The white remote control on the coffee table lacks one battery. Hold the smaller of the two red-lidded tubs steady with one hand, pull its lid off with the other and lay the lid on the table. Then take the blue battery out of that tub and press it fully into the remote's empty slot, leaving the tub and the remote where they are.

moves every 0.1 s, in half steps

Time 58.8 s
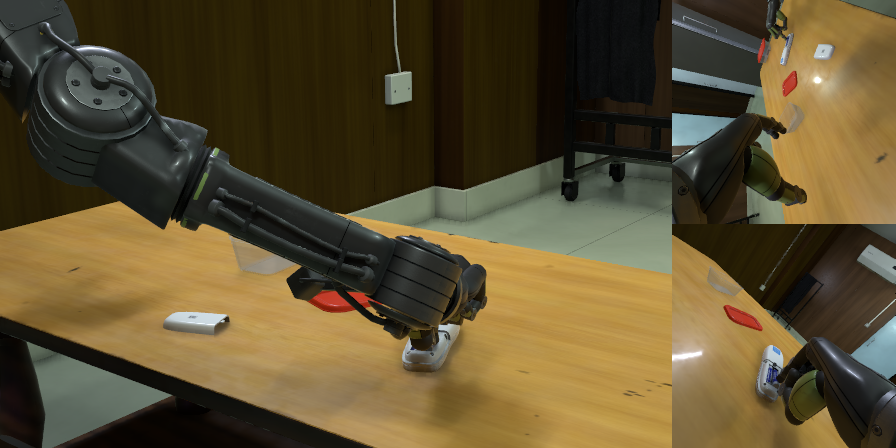C515 R522596509512587547521451585000t521544580i517551626m506544574r490540566l478539559e450531466 L423565607527586544415501552088t515505624i524402626m506402625r490459566l479461560e324519636

R490528507i501496499
R490528507i501495498
R490528507i501495498
hold
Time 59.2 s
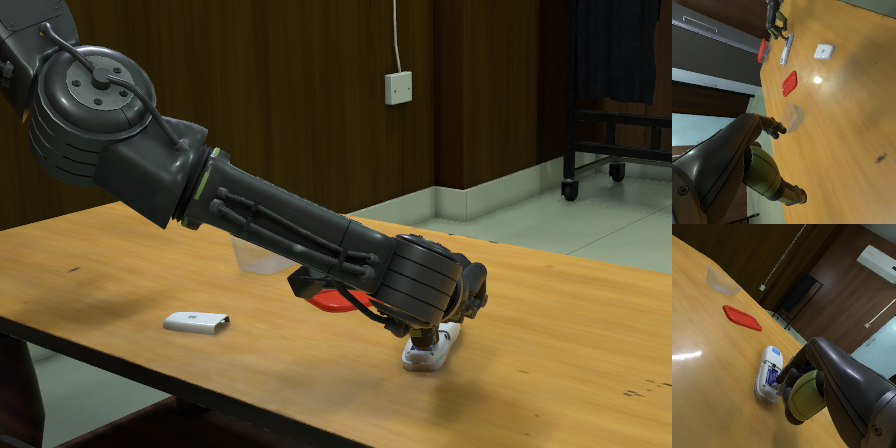C515 R523596510513587547521451585000t521544580i517550625m506544574r490540566l478539559e450531466 L423565607527586544415501552088t515505624i524402626m506402625r490459566l478461560e324519636

hold
Ri501495499
hold
Ri501495498
R490522503i501494498
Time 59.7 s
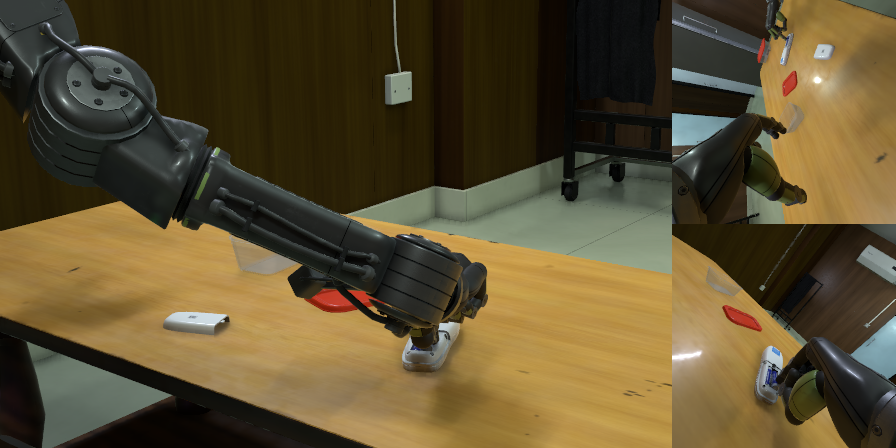C515 R523596510513587547521451585000t521544580i517549625m506544574r490540566l478539559e450531466 L423565607527586544415501552088t515505624i524402626m506402625r490459566l479461560e324519636

R490514503
R493502504
R495490503
R498474505495500503500
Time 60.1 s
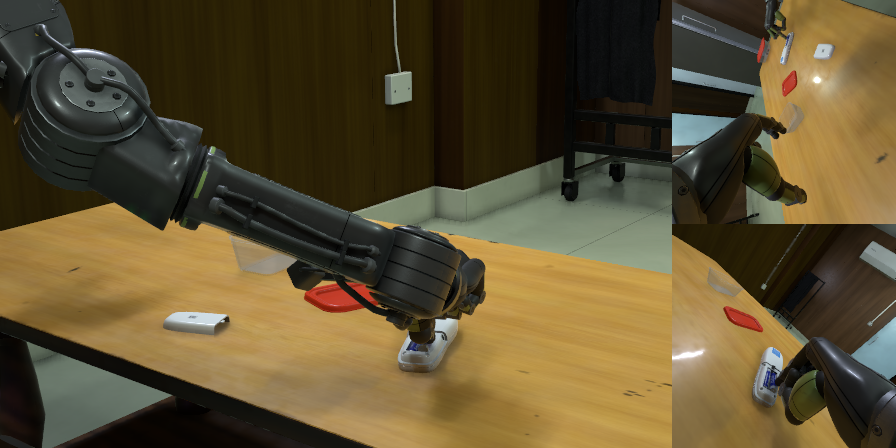C515 R522594511511588545521453586000t521544580i518545623m506544574r490540566l478539559e449531463 L424565607527586544415500552088t515505624i524402626m506402625r490459566l479461560e324519636

R502460512488500504500
R503460528471498506500i500501500
R504470543457496509500i500502501e537442472
R506476551450496512500
